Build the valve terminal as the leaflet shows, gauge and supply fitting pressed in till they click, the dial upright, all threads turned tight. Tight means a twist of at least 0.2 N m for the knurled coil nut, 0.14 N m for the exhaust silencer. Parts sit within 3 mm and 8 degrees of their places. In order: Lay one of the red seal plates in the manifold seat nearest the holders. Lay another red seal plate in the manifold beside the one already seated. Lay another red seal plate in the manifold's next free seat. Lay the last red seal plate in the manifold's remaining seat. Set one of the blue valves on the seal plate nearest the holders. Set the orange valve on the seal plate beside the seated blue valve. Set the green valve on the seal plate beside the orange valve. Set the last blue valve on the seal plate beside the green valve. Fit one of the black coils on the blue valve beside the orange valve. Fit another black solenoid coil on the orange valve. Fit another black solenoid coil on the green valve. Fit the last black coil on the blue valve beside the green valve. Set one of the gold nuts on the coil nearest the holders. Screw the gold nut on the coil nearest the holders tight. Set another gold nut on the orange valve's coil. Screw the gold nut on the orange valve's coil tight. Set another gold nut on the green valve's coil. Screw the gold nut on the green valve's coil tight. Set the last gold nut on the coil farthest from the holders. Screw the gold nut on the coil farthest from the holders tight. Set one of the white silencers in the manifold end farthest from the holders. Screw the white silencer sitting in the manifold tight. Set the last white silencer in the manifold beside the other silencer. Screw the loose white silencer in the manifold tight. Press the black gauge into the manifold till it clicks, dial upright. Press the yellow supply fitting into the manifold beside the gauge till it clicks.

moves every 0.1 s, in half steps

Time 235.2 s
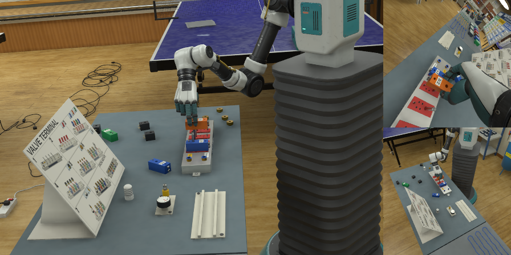C522 R487676697499600499494499400023t515527624i524565625m506566625r490543556l478542551e541665762

R502498499
hold
R500498500
hold
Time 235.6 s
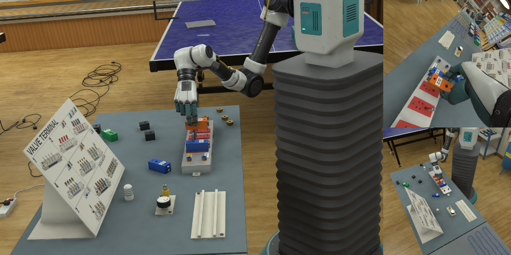C522 R487676697500600500494500400024t516527624i524565625m506566625r490543556l478542551e541665762

R501498498
R503498497
R504498499
hold
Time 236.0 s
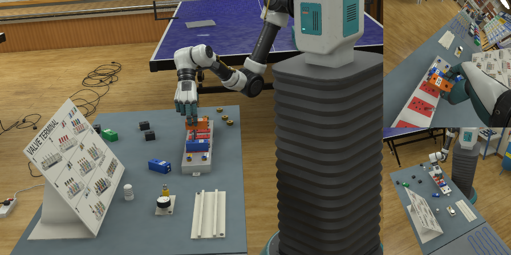C522 R487676697500600500494500400024t516527624i524565625m506566625r490543556l478542551e541665762

R504498501
hold
R502498501
R501496502
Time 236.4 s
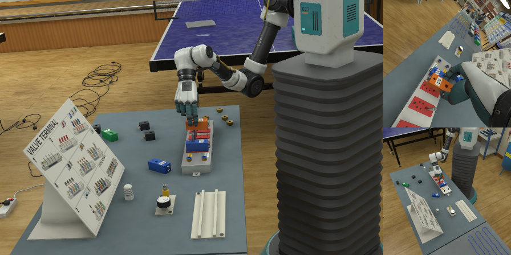C522 R487676697500600500494500400024t515527624i524565625m506566625r490543556l478542551e541665763

hold
R500496500
R499496498
R502500499
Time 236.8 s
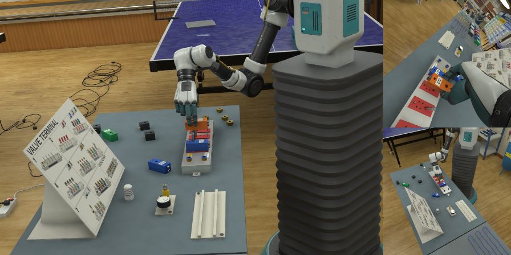C522 R487676697500600500494500400024t516527624i524565625m506566625r490543556l478542551e541665763

R504502499
R504502499
hold
hold
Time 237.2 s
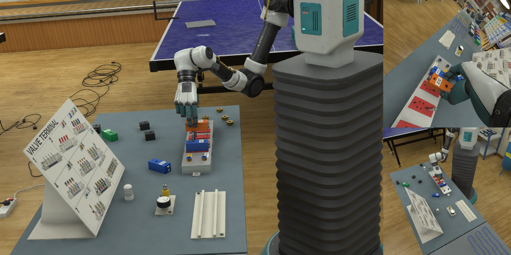C522 R487677697500600500494500400024t516527624i524565625m506566625r490543556l478542551e541665763

hold
R502512499
R502526499
R502534499
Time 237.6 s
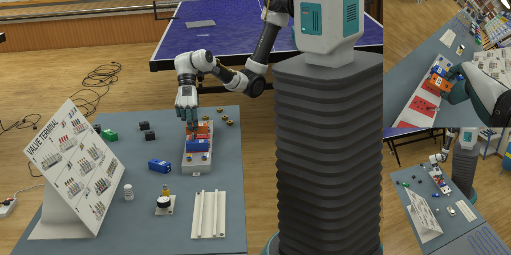C522 R487681697500600500494500400024t516527624i524565625m506566625r490543556l478542551e543666763

R502532499
R502528499
R502524499
R502518499
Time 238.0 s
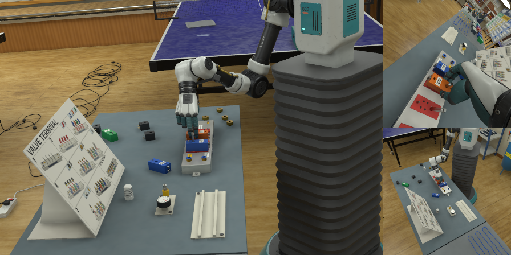C522 R487687697500600500494500400024t516527624i524565625m506566625r490543556l478542551e545667764

R502512499
R502508499
R502504499
R502500499
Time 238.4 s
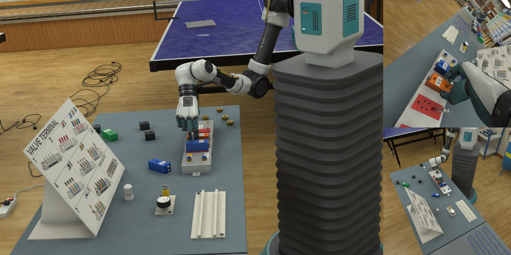C522 R487690697500600500494500400024t516527624i524565625m506566625r490543556l478542551e546667764

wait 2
Rt501519494i498490497m500492497
Rt500499500i500499500m500499500
Rt500498500i500502500m500502500
Rt500496500i500504500m500504500
Rt500493500i500508500m500508500r500499502l500499501
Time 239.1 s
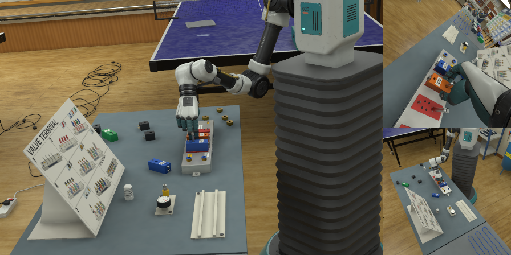C522 R487690697500600500494500400029t516524624i524568626m506568625r490543556l478542551e546667764

Rm500509500r500498504l501498505
Rt500497500i500504500r500499503l500499503
Rr500499506l500498505
R503490495t500501500m500507501l500499504
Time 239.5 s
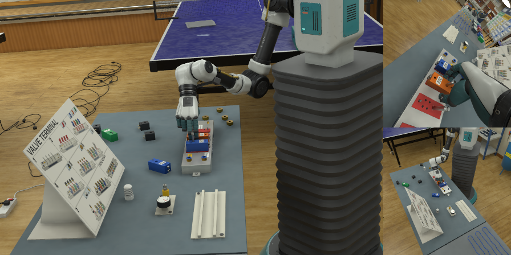C522 R487690698500600500494500400039t515519624i524574626m506572625r490541560l478540555e546667764

R503478495r500499505
R501456496r500500502
R503430497m500504500r500500502l501500501
R494420508500502500500m500498500
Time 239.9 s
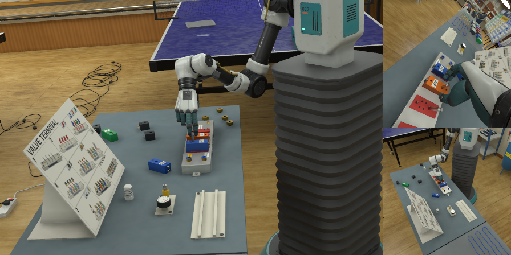C522 R487684697500600500494500400042t515519624i524574626m506578626r490540565l478539558e543666763

R476426525500508500500m500496500
R453448550500518500500l500500501
R434474572500526500500
R422492581500528500500m500499500
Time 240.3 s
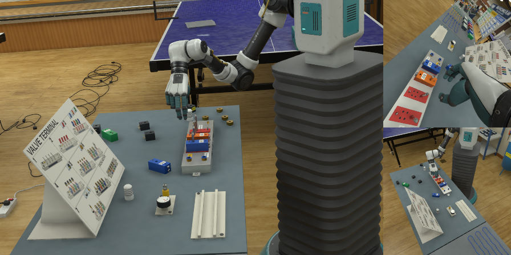C522 R477671707499600500482500402040t515519624i524574626m506575625r490541566l479539560e531659778

R417496584500530500500
R419498584500530500500
R417496584500530500500
R419496584500530500500
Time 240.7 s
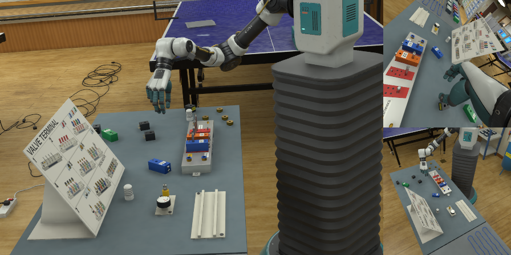C522 R459671726500600500461500408040t515519624i524574626m506574625r490541566l479539560e523644800

R419496584500530500500
R417498584501530502500
R417498584501532502500
R417496584501532502500
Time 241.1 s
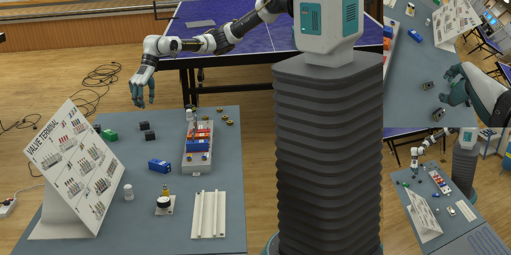C522 R441671745500600500441500420040t515519624i524574626m506574625r490541566l479539560e519632810

R419496582500530500500
R424496579500528500500
R430496571501526502500
R448496553501520502500
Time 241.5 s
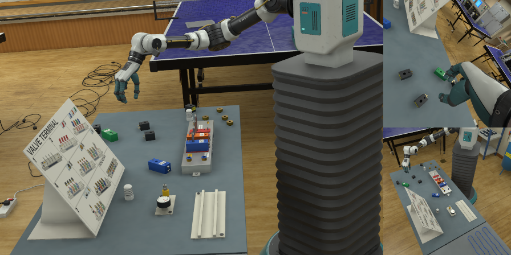C522 R424670762500600500425500434040t515519624i524574626m506574625r490541566l479539560e515628809

R468498536502512501500
R484498519502506501500
hold
R502496499500502500500
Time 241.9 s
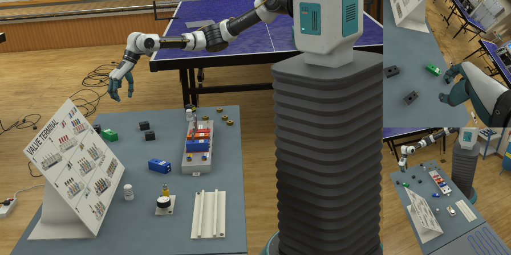C522 R418670767500600500421500439040t515519624i524574626m506574625r490541566l479539560e514628806

hold
hold
B503501500
B511504500
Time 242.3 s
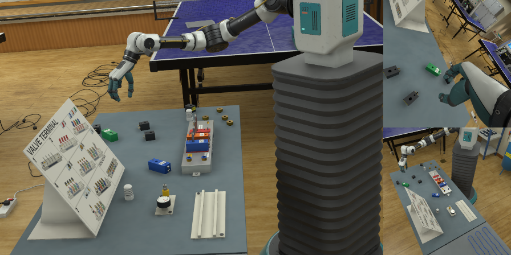C522 R418670767500600500421500439040t515519624i524574626m506574625r490541566l479539560e513629806

B522507500
B532511501
B537513501
B538513501
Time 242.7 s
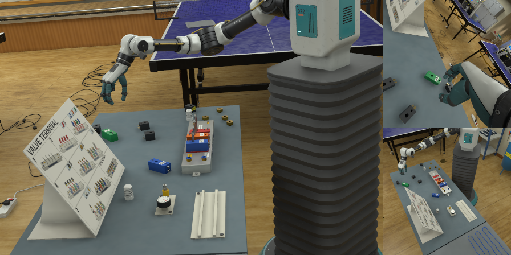C522 R413670758500600500421500439040t515519624i524574626m506574625r490541566l479539560e507629794

B535512501
B528510501
B518506500
hold
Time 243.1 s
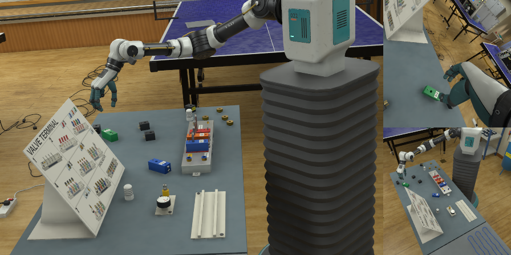C522 R405671743500600500421500439040t515519624i524574626m506574625r490541566l479539560e500628783

hold
hold
hold
hold
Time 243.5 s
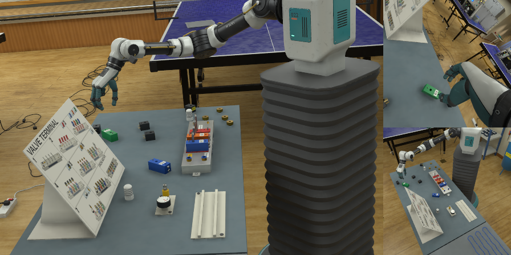C522 R406670744500600500421500439040t515519624i524574626m506574625r490541566l479539560e500628783

hold
hold
hold
hold
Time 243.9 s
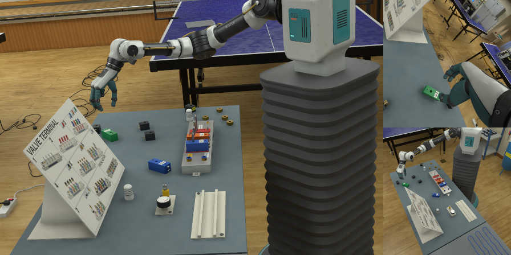C522 R405670743500600500421500439040t515519624i524574626m506574625r490541566l479539560e500629782

R504506501t500498500i499502500m500502500
R504520499
R504542499
R504558499
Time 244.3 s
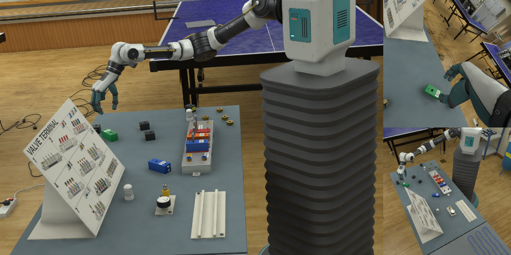C522 R405676743500600500421500439043t515518624i523576626m506576625r490541566l479539560e501631781

R504562501
R502554501
R504536501
R504520499
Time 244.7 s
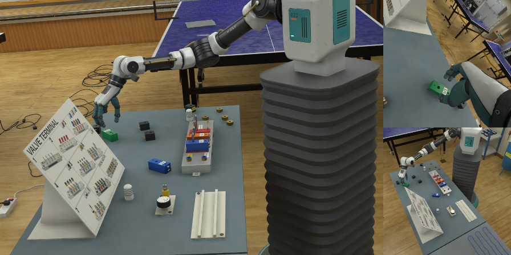C522 R406688744500600500421500439043t515518624i523576626m506576625r490541566l479539560e502636777

R504508499
hold
hold
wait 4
R502502499
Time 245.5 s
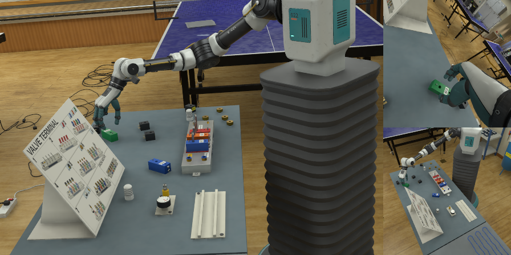C522 R406689744500600500421500439043t515518624i523576626m506576625r490541566l479539560e502637776

R502508499
R501518498
R499526498
R501528498
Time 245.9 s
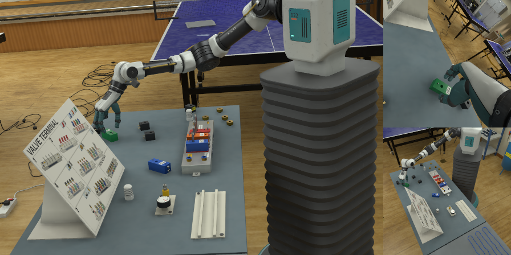C522 R405694744500600500421500439043t515518624i523576626m506576625r490541566l479539560e502638774

R502522499
R504514499
R504508499
hold
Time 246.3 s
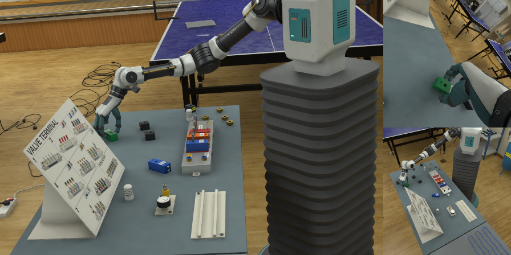C522 R405698744500600500421500439043t515518624i523576626m506576625r490541566l479539560e502640771

hold
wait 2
Rt500506500i500493500m500494500
Rt500512500i500487500m500488500
Rt500512500i500487500m500488500
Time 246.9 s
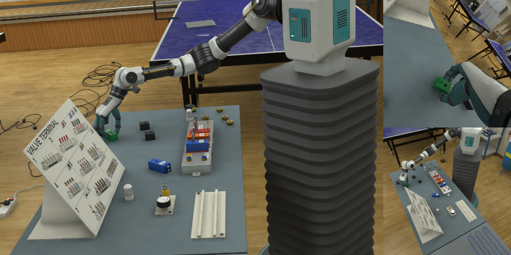C522 R405698744500600500421500439037t515520624i523573626m506573626r490541566l479539560e502640771

Rt500511500i500487500m500487500
Rt500506498i500496498m500497498
Rt502520493i499491496m499493495r500500498l500500498
Rt504534487i498487494m499488493r500500497
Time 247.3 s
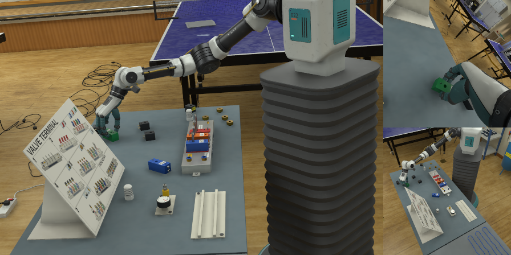C522 R405698744500600500421500439025t515525625i524565626m506566625r490541566l479539559e502640771

Rt504535485i497484494m499485493l501500497
R502492499t504534486i497481494m499483493r500500497
R502480499r500500497l501501497
R504462499
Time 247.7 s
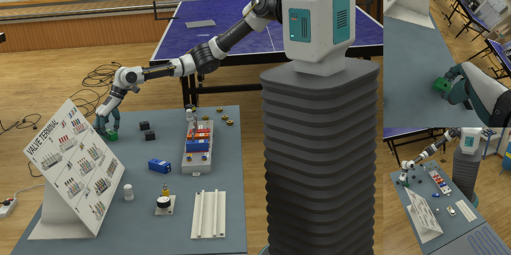C522 R405698744500600500421500439024t515527624i524566626m506566625r490541562l479539557e502639772

R506436498500504500500i497481493r500500497l500500498
R507414494500512500500l500500498
R511418480500528500500r499500497l500500498
R518436468500546500500
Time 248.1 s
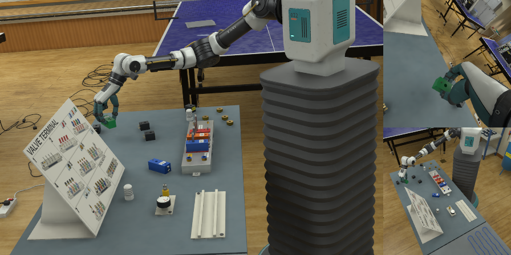C522 R406683742500600500415500448024t515527624i523566626m505566625r490540559l479540553e503636778

R522450459500558500500r500501498l500501498
R524460452499568498500
R525468448499576498500
R525470446500578500500r499501499l500501499
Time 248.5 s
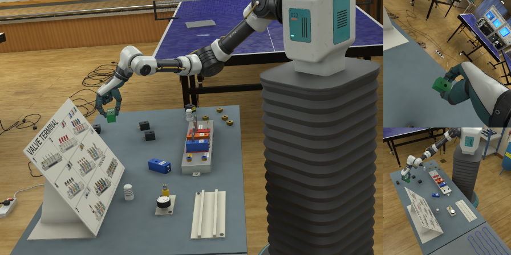C522 R410675734500600500401500487024t515527624i523566626m505566625r490541557l479541552e505645769

R527470445500580500500
R527472447500580500500
R527474447499574498500t503534486r500501499
R524476452501568498500
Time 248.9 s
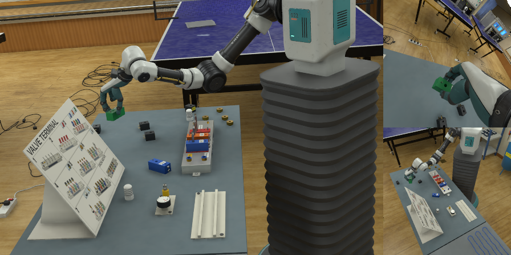C522 R416669721500600499413500550024t515527624i523566626m505566625r490542556l478542551e505650741

R521480461501554498500
R516484473500538500500
R510490485500522500500
hold
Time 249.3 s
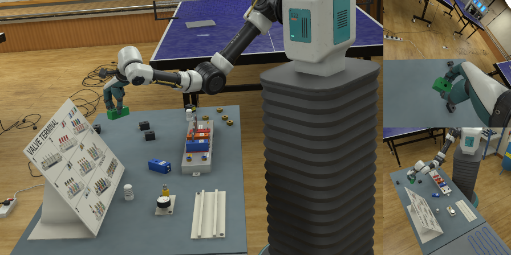C522 R418666715499600500432500573024t515527624i523566626m505566625r490543556l478542551e504647728

hold
R502494499
hold
hold
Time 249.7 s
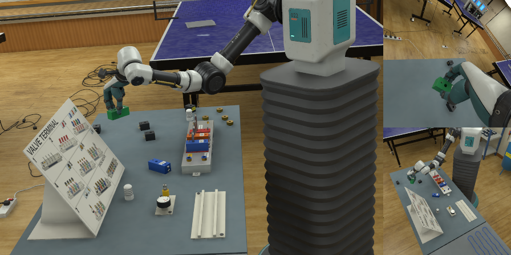C522 R418666715500600500433500574024t515527624i523566626m505566625r490543556l478542551e504647727

hold
B501503497
B502510492
B504518484
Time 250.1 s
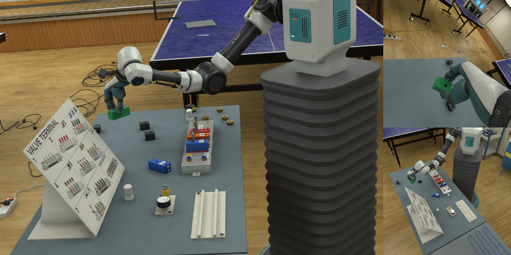C522 R419667716500600500434500575024t515527624i523566626m505566625r490543556l478542551e505647726

B506526477
B508533471
B510540465
B512546459
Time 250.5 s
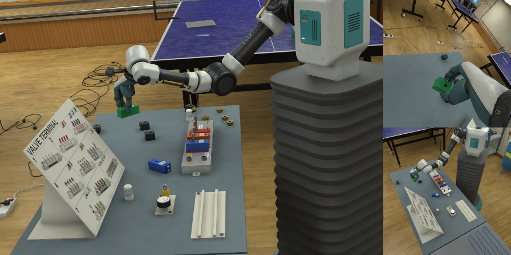C522 R428666718500600500442500581024t515527624i523566626m505566625r490543556l478542551e513647721

B514552454
B515556450
B516560446
B518564442
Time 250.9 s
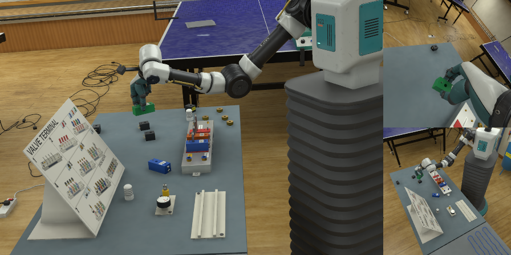C522 R443666721500600500455500589024t515527624i523566626m505566625r490543556l478542551e527647711

B518566441
B519568440
B519568440
B519568439
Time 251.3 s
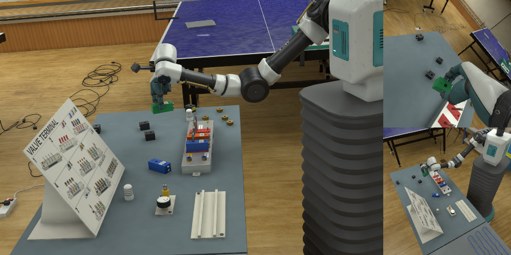C522 R459666720500600500472500596024t515527624i523566626m505566625r490543556l478542551e540647695

B518565441
B517563444
B516559447
B515555451
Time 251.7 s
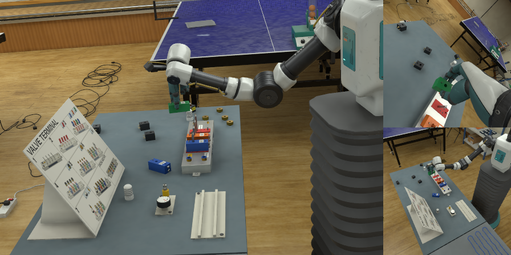C522 R475666718500600500489500599024t515527624i523566626m505566625r490543556l478542551e550647679

Rt502534486 B513551455
B511544460
B509538466
B508531472
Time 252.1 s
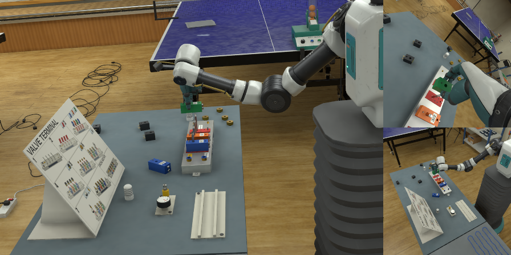C522 R484666715500600500499500600024t514527624i523566626m505566625r490543556l478542551e556647667

B506524479
B504516486
B502508493
hold
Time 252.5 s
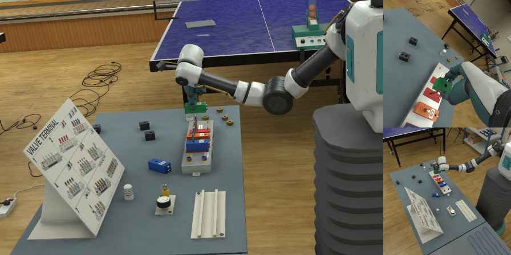C522 R487666713500600500504500600024t514527624i523566626m505566625r490543556l478542551e557647662

hold
hold
hold
hold
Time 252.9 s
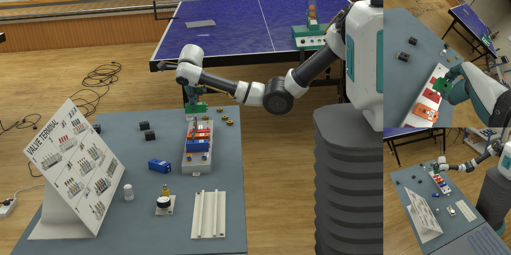C522 R488666713500600500504500600024t514527624i523566626m505566625r490543556l478542551e557647662

hold
hold
hold
R503496497
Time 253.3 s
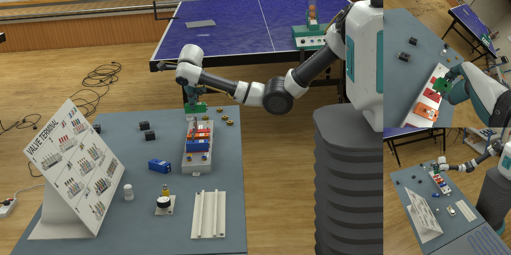C522 R487666713500600500504500600024t514527624i523566626m505566625r490543556l478542551e557647662

R506500492500502500500
R510504489
R508510490500502500500
R504514493500502500500
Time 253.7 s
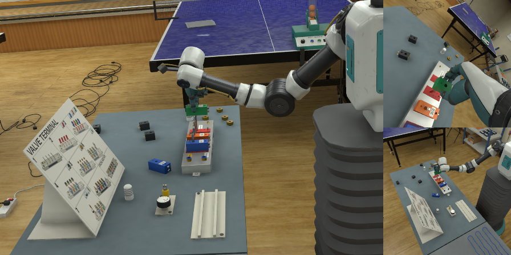C522 R488669712500600500506500600024t514527624i523566626m505566625r490543556l478542551e558648661

R503512497
R503504497
R501498498
R501496498t504534486i498481493
hold
